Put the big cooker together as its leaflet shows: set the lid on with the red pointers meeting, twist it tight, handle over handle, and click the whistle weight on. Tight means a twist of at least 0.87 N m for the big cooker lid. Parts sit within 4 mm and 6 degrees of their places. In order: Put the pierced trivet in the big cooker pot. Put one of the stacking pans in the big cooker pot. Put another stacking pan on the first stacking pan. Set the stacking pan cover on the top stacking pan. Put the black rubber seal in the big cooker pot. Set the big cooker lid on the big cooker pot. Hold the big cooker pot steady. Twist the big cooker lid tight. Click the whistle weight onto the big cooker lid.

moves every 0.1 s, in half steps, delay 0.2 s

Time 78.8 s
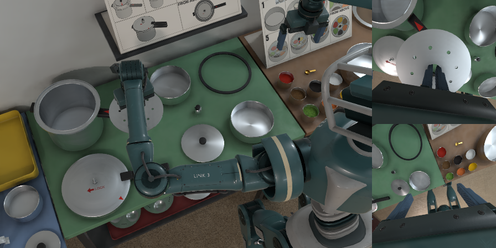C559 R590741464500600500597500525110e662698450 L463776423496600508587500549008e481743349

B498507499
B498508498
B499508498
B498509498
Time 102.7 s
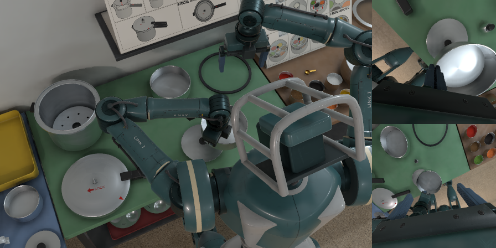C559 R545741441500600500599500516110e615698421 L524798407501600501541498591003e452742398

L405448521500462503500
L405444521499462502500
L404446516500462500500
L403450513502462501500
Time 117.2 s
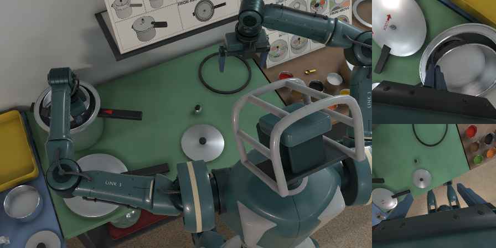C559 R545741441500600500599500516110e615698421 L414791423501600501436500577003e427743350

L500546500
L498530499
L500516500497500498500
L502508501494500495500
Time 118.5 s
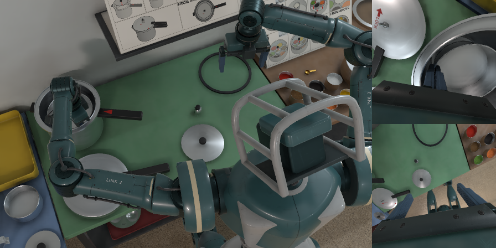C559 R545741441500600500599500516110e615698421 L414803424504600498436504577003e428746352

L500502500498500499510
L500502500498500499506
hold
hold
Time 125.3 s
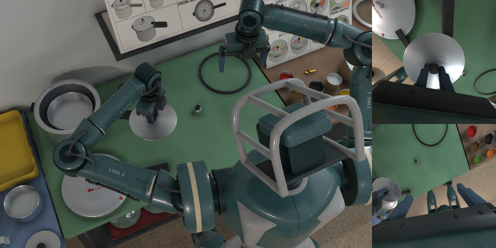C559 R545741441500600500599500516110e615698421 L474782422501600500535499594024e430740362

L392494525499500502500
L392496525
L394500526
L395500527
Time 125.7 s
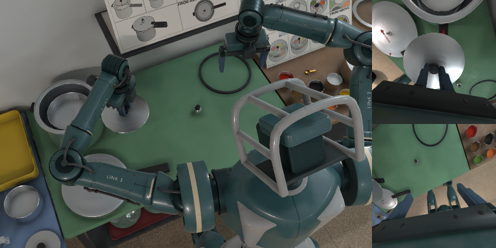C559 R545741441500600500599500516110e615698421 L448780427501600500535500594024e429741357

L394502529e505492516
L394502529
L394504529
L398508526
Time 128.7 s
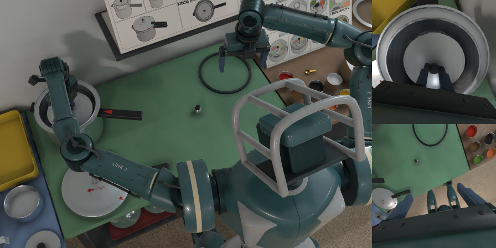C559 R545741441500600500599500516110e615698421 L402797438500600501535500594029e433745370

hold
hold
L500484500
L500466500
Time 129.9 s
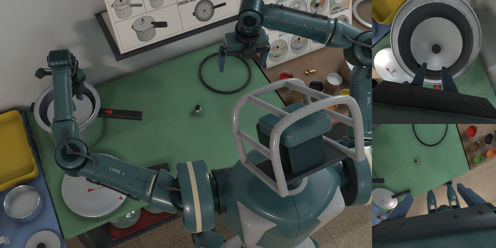C559 R545741441500600500599500516110e615698421 L417785434499600500535500594035e430742362

L607496480
L608500483501498498497
L607504487
L608508493
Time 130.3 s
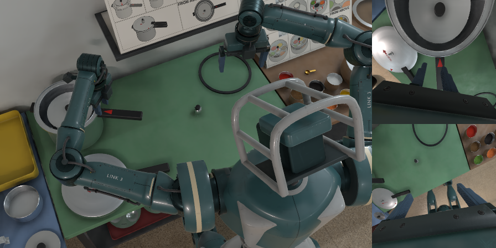C559 R545741441500600500599500516110e615698421 L437784430499600500535500594035e429741358

L609512501
L607518510e514496548
L601526522e520494560
L595532536500500500497
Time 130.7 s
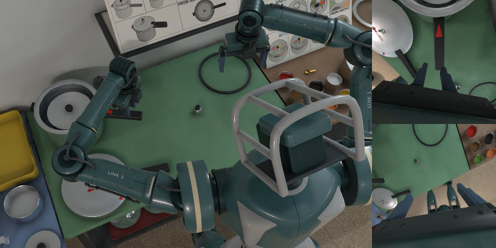C559 R545741441500600500599500516110e615698421 L462786430499600500535500594032e430741363

L591536545
L586538552
L584540555
L584540555
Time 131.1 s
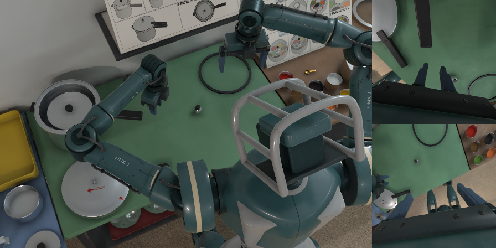C559 R545741441500600500599500516110e615698421 L480792437499600500534501594029e435741375

L587538554
L587536550e562510568
L589536548e567510564
L589536548e572512561
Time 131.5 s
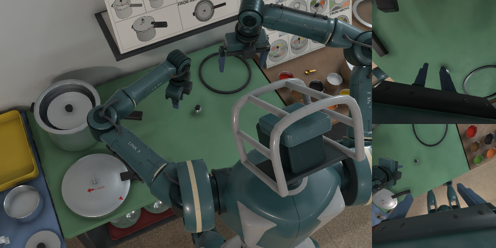C559 R545741441500600500599500516110e615698421 L498801449499600499534501594029e447744392

L586538549
L583542552
L576542562503500500500
L565544570
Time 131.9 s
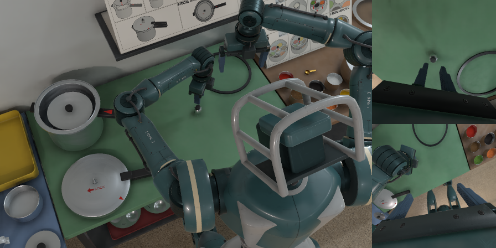C559 R545741441500600500599500516110e615698421 L517809459499600499534501594029e463747406

L552540574
L541534573
L529524559
L516516539
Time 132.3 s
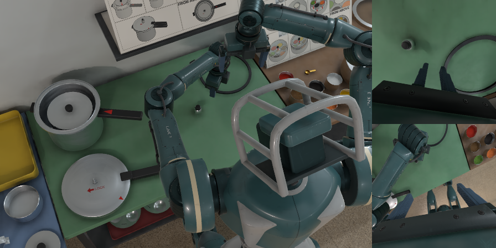C559 R545741441500600500599500516110e615698421 L530818474500600499534501594029e483753415

L505506521
hold
hold
L500500500
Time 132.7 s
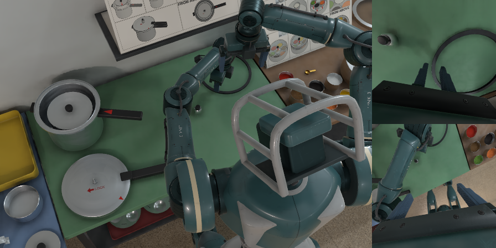C559 R545741441500600500599500516110e615698421 L533821481500600500534500594029e497756417

L500502500500500500495
L499516502500502500500
L497530500501502498494
L496536499
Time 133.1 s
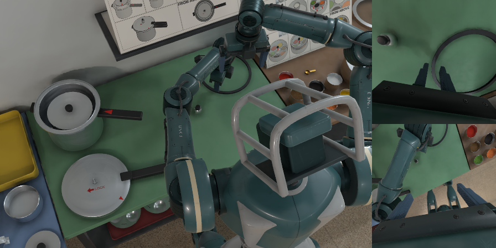C559 R545741441500600500599500516110e615698421 L533822481500600500535500594024e497756417

L496532499
L500520500
hold
L499500502
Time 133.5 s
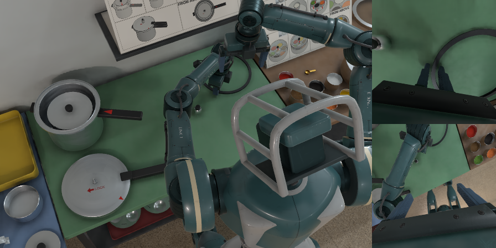C559 R545741441500600500599500516110e615698421 L533828481500600500535500594022e497759417

L499500502500500500478
L500500500
hold
hold
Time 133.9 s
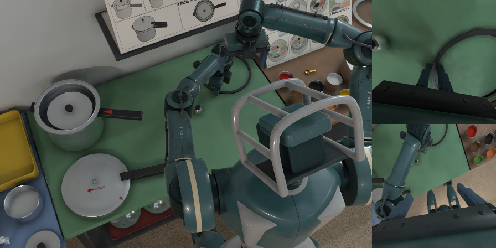C559 R545741441500600500599500516110e615698421 L533829481500600500535499594016e498760416

hold
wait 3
L498484499
L495470494
L481460478500496500500
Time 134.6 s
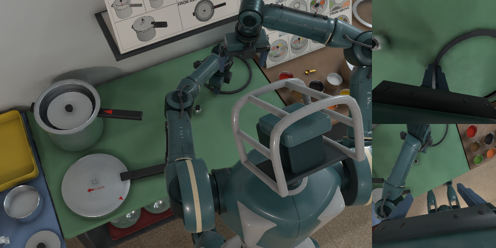C559 R545741441500600500599500516110e615698421 L533829481500600500535500594008e497759417

L467460458500494500500
L450454440500492500500
L439452427498490499500
L434450424498488499500
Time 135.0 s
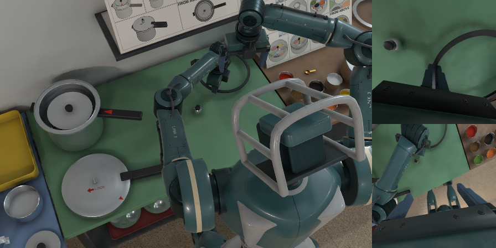C559 R545741441500600500599500516110e615698421 L529821477500600501533499594008e487755415

L433452423497488500500
L430452423497486500500
L429452425498486499500
L424452428498484499500
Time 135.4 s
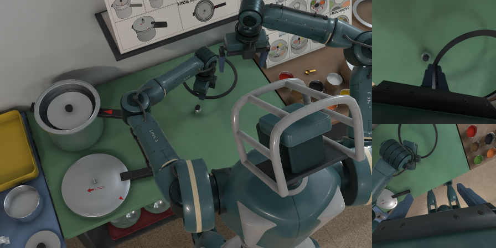C559 R545741441500600500599500516110e615698421 L516811461500600501525499597008e464749407

L418452436497482500500
L412454447497480500500
L405452457500480500500
L402454464500478500500
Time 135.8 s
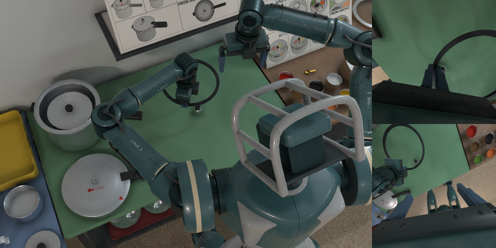C559 R545741441500600500599500516110e615698421 L500801446500600500514500599008e447745393

L402454467499476502500
L402456467499474502500e466484432
L400460463500472500500e468484426
L399468462500470500500
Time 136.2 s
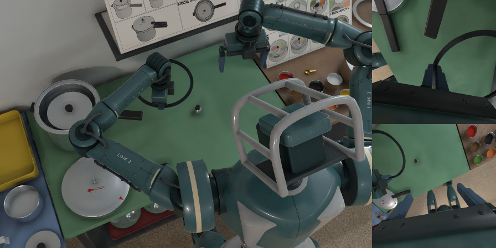C559 R545741441500600500599500516110e615698421 L477790437500600500495500600008e434741373

L396474463500470500500
L395482464499468502500
L395486467499466502500
L394488469500466500500
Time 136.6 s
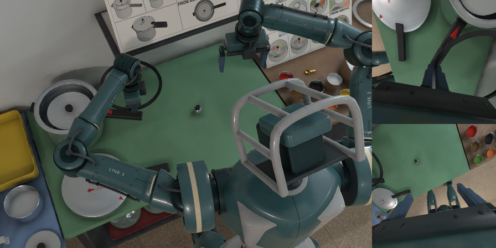C559 R545741441500600500599500516110e615698421 L457784430500600500476500597008e430740361

L393490470500466500500
L396490473500466503500
L405492477500468503500
L428494484500476503500
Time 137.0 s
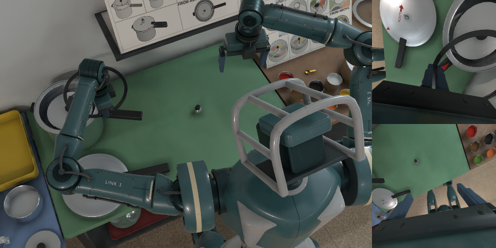C559 R545741441500600500599500516110e615698421 L432781422501600500450500587008e427742349

L454496491500484500500
L478498496
hold
L500500500500500503500
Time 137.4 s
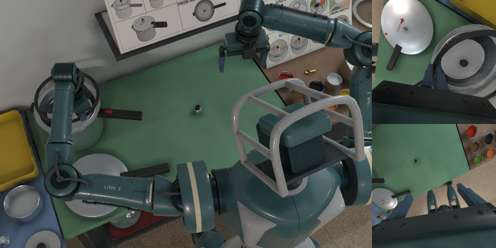C559 R545741441500600500599500516110e615698421 L419780419500600500437500578008e427742347

hold
hold
L498510496501500498500
L496522495503500500500
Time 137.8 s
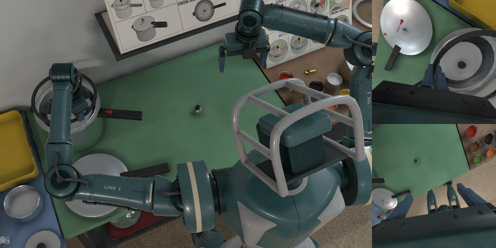C559 R545741441500600500599500516110e615698421 L418780419499600500437500577008e427742347

L498532496503500500500
L500536497
L500532500
L500526500
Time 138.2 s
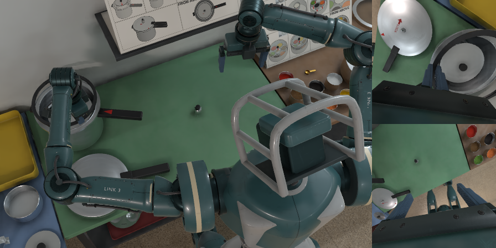C559 R545741441500600500599500516110e615698421 L417785418500600501437499577008e427744345

L500522500
L500516500
L500508500
hold
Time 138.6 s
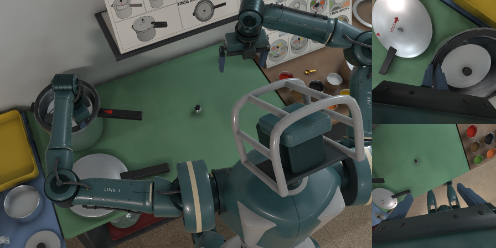C559 R545741441500600500599500516110e615698421 L417790418500600501436499577008e427745344

hold
L500502500500500500512
hold
hold
hold
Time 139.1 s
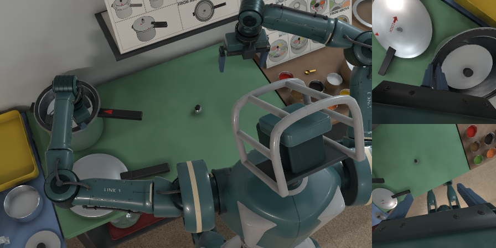C559 R545741441500600500599500516110e615698421 L417791418500600501436499577010e427745344

hold
hold
L500484500
L503468500
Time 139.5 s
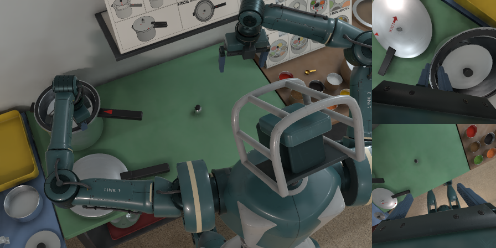C559 R545741441500600500599500516110e615698421 L417791418500600501436499577020e427745344

L512458494500502500500
L525462483500506500505
L548474466500512500500
L571490451498516499511
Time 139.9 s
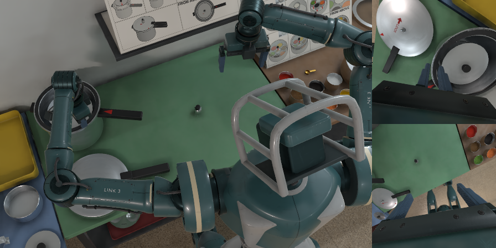C559 R545741441500600500599500516110e615698421 L419784417500600501437499578020e427744344

L583512442498518499500
L584534440498520499508
L576558444498522499500
L567576450498522499503
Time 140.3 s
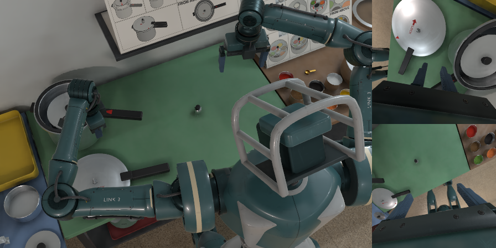C559 R545741441500600500599500516110e615698421 L434784407500600501447499585037e427745335

L559588454498522499500
L554592458498522499500
Re499500502 L551590461500520497500e505508476
L545582466500518497500
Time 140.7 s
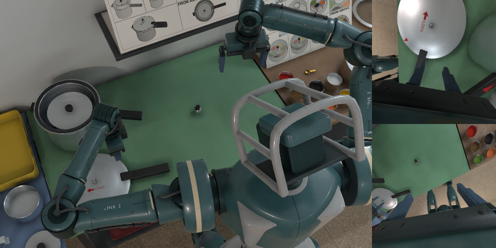C559 R545741441500600500599500516110e615698421 L448800396499600500461500592044e428746326

L532562477501514498500
L522542484500510500500
L510518493
L504506498
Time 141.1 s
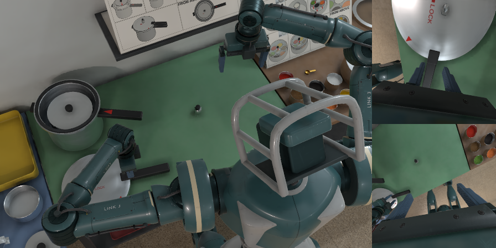C559 R545741441500600500599500516110e615698421 L456816390500600500473500596044e429747322

hold
hold
L503510500500500500497
L506522499
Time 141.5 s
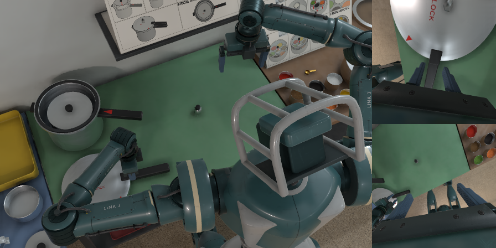C559 R545741441500600500599500516110e615698421 L457817390500600500474500597044e429747322

L506536499
L504542498500502500497
L501540498
L500532497500500500497
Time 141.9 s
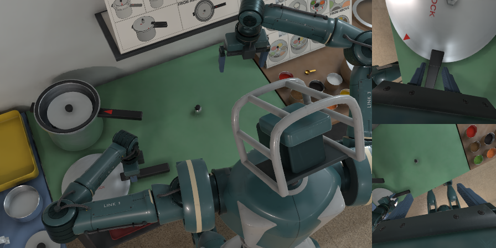C559 R545741441500600500599500516110e615698421 L458824390500600500474500597038e428747325

L494520498
L491508498
hold
L496500499
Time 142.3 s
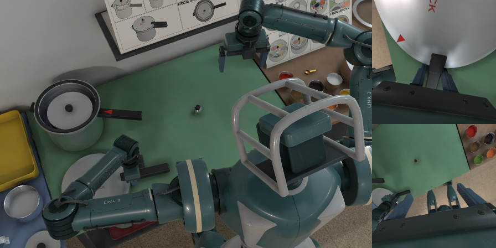C559 R545741441500600500599500516110e615698421 L457829389500600500474500597035e428748326

hold
L498500499500500500465
hold
hold
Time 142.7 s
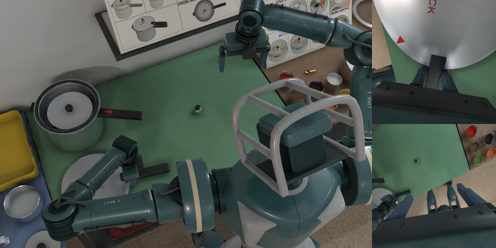C559 R545741441500600500599500516110e615698421 L457829389500600500474500597035e428748326

hold
L500496500
L500488500
L500480500
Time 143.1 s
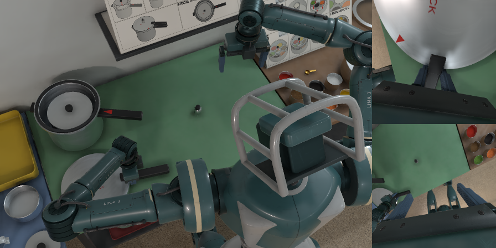C559 R545741441500600500599500516110e615698421 L457829389500600500474500597030e428748325

L502478501
L500480500
hold
hold
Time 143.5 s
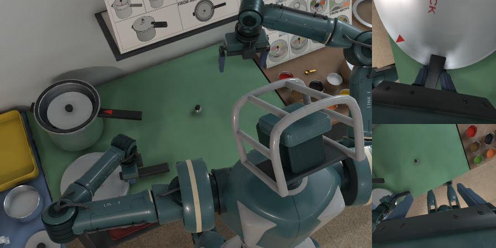C559 R545741441500600500599500516110e615698421 L457826389501600500474500597030e428747324

hold
R494506498497504500500 L499480502499496504500
R488512496493512500500 L500460503499492504500
R478522493487520498500 L499432504500486503500
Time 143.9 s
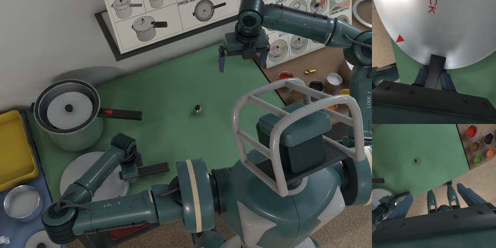C559 R544741441500600500599500516110e615698421 L457825389501600500474500597030e429747324

R470528490481524498497 L498412503499482502500
R464534488480528500500 L494400508499480502500
R460534490479532502492 L492394514500478503500
R460534490478532503500 L485396524500480503500
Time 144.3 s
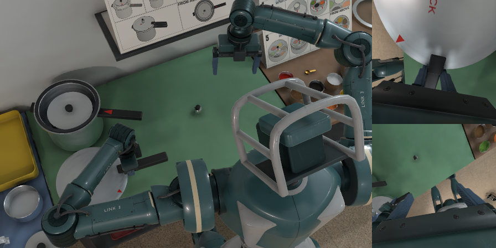C559 R539746439500599489600500501107e610701422 L457809390500600500463500593030e429747321

R458534489478532503493e473524510 L478402536499482502500
R458534489479530505500 L470420557499482502500
R457534491478530506492 L462440574499484502500
R457534491478532509500 L459460589500486503500
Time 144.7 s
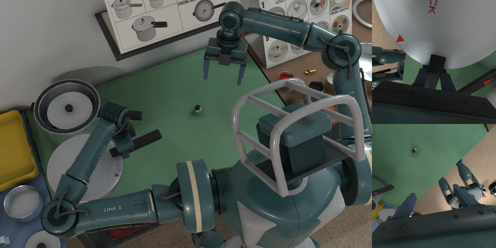C559 R530754437494596474597500477092e604707425 L453788396499600500449500586030e428746325

R457532491480532510493 L460476597500488503500e500482584
R457532491480532510500e498542519 L460486600500488503500e504478585
R456532492480532510492e501556523 L460492600500490503500
R456532495480530513500 L459498602500492503500
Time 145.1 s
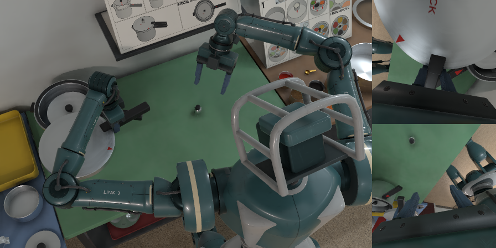C559 R521761435481591462589500455077e601713428 L444781415500600499441501581030e427743342

R455530494482530514493 L458500601500494503500
R456532492484532515500 L457506598501496506500
R456532492484532515492 L457510598501496506500
R456530495485532516500 L461512593
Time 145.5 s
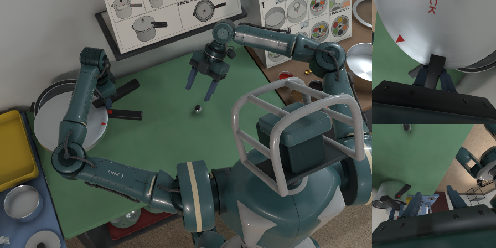C559 R511768433464582456577500436062e601723432 L436781436500600499436501577030e430740361

R455530497485532516493 L465512584500498503500
R455530497487532518500 L472508564
R455530497488532519500 L480504540
R457530498490530520500 L488500519
